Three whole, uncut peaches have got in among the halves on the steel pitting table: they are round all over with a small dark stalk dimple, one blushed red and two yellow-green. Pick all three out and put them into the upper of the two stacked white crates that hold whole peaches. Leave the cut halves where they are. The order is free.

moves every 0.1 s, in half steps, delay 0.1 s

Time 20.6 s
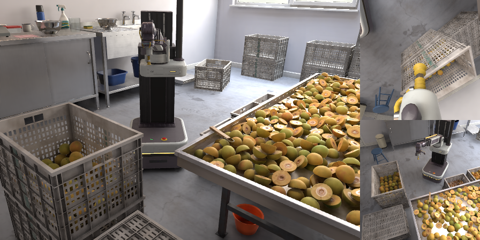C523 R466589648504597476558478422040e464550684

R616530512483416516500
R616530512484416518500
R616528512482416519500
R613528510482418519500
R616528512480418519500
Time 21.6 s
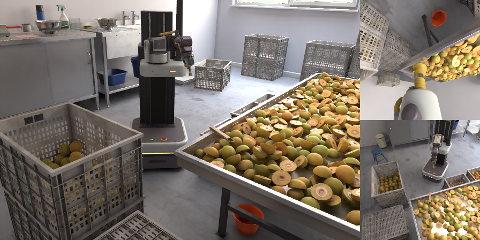C523 R525604655520589458585506553040e505565698

R613528510474426520500
R614528512472426521500
R614530512472428521500
R614528512470430521500
R616528512468432522500
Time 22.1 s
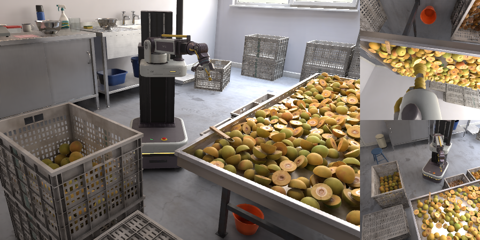C523 R554612658532583453534536587040e524574701

R615528510466432522500
R615530510466434522500
R614528512466436520500
R616528512464436521500
R613528510462438521500
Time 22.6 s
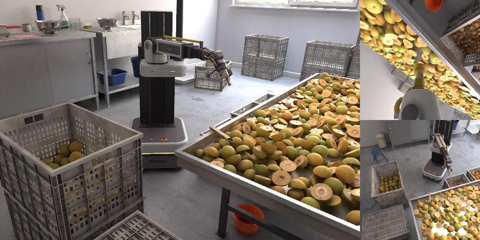C523 R580618661543576451482560578040e541581703

R615530510462442521500
R613530510461444519500
R613532510461446519500
R613534508459448518500
R612538506459450518500
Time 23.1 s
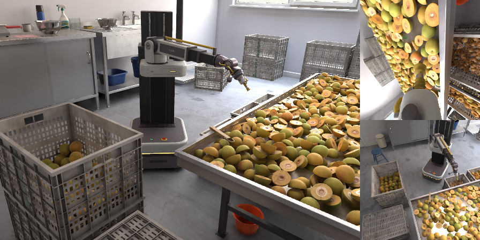C523 R609626663555568451440573534040e562591704

R612540505459454516500
R609544501460458515500
R606548498462460515500
R599552493466466512500
R588554490471474509500
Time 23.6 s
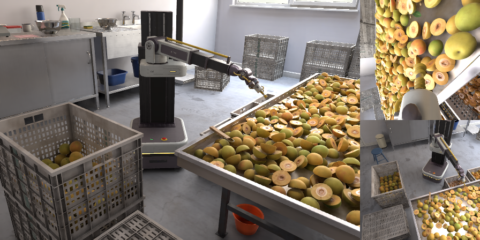C523 R639639664565559452427565480040e588607702

R571552487479482505500
R548544485488490501500
R524528490
R509514496
R502502500500500500500
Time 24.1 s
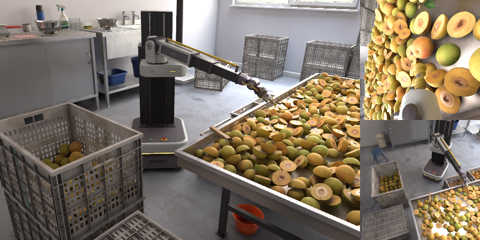C523 R651648661568555452428561467040e598617699

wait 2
R510512489500500500460
R522524478
R530534472
R530532472
R527528475
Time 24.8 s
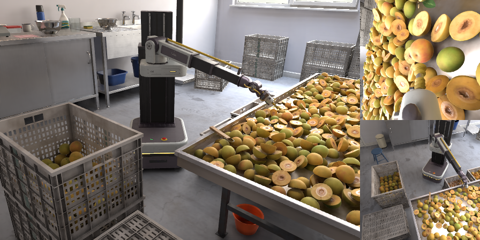C523 R655652658568555452428561466000e602620695

R524524480
R519518485
R518514488
R510506491
R505504497500502500500
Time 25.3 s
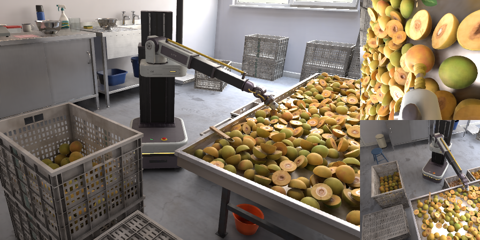C523 R660658653568555452428561466000e608626691

hold
hold
hold
R500500500
R500490500e498490499
R500474500e498476500
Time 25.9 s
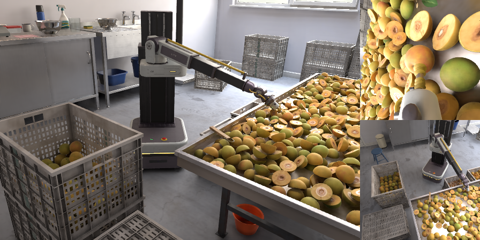C523 R661658653568555451428561467000e608626690

R500456500e498460499
R498450500e498452500
R500448500e498450500
R500450500e498452500
R500452500e498454500
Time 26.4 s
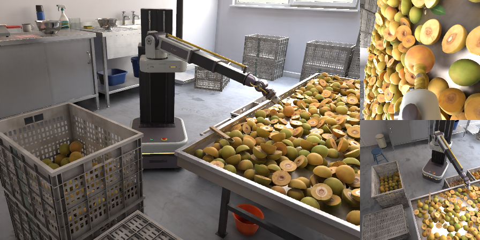C523 R661647653568555451428561467000e608616690

R500450500e498452500
R498452500e498452500
R500452500e498454500
R500450500e498452500
R500450500e500450498
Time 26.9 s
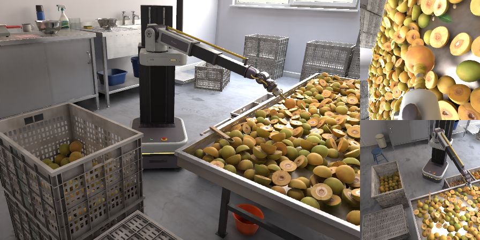C523 R661635653568555451428561467000e608604690

R500452500e498454500
R500456500e498458500
R500464500e498464500
R498476500
hold
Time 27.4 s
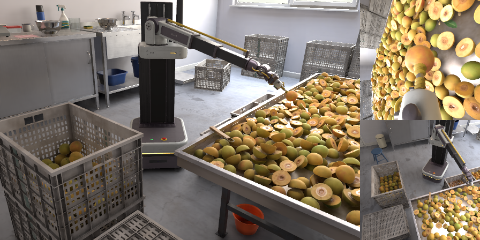C523 R661624653568555451428561467000e608592690

R500498500
hold
hold
hold
R476492495
R448488490500504500500
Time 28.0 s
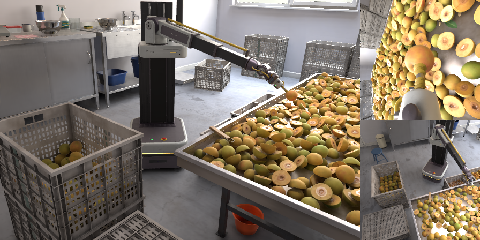C523 R661624653568555451428561467000e608591690

R418482484500508500500
R401482480500510502500
R388482477500510502500
R383484476500510502500
R381486476500510502500
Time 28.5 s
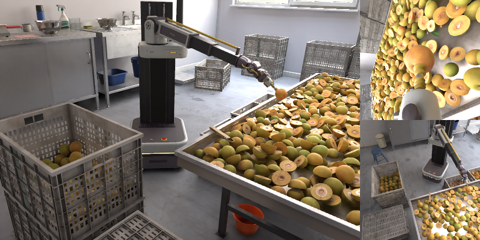C523 R638620648564556447425560472000e586586689

R381490475500512502500
R381492475499512502500
R381494475499512502500
R381494476499512504500
R381496475499512504500
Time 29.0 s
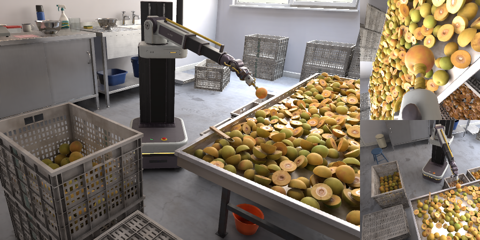C523 R611618642558557441422559479000e566584687

R381498475499514502500
R381500475499514502500
R381500476499514502500
R381502475499514504500
R383502476499514504500
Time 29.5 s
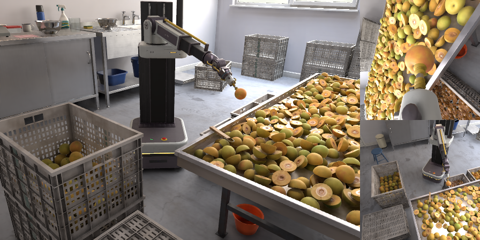C523 R578617635549557434418556488000e538583686

R381504475499514504500
R381502476499514502500
R379502475499516502500
R381502475499516504500
R381504475499516504500
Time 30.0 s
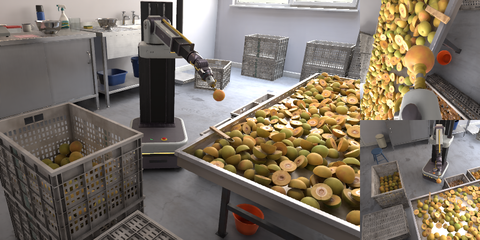C523 R547618628538558428416554499000e516583684

R383504476499516504500
R381504476499516504500
R381504476499516504500
R381504475499518504500
R381504475499518504500
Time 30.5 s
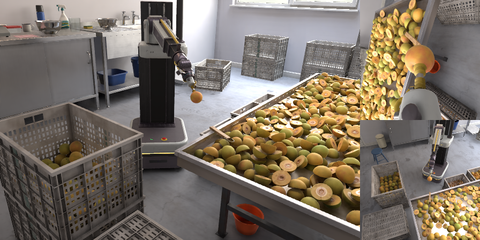C523 R518620621526559424414551510000e496584681

R381504475499518504500
R381504475499516504500
R381502475499516504500
R383502476501518504500
R381502476501518504500
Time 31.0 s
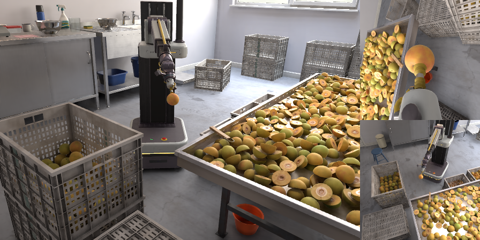C523 R490621615514559421415548521000e480584677

R379504475501518504500
R381504475499516504500
R381504475499516504500
R383504476501516504500
R379504475501516504500
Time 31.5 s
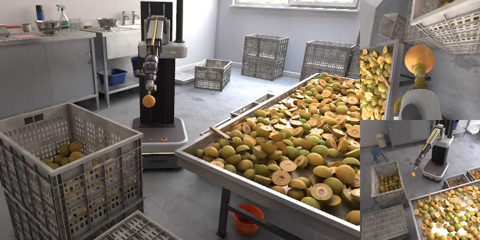C523 R457622608499560420417545534000e456586670

R381502475501516504500
R381502475501516504500
R383504476501514504500
R381504476501514504500
R380504477501514504500
